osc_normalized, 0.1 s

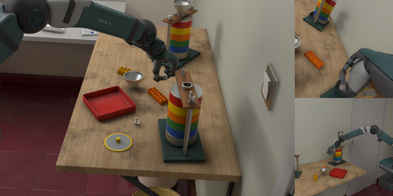R 537 549 147, 0 0 -100, 67 74 0, 6, tips 18 32 106, 18 61 108, 6 45 63. Base. Camera 654 -562 815, -13 82 -55, 98 19 5

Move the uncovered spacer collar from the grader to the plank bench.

[-0.008, 0.003, -0.150, 0.000, 0.000, 0.000, 1.00, 0.000, 0.000, 0.000, 0.000, 0.000, 0.000, 0.000, 0.000, 0.000, 0.000, 0.000, 0.000]
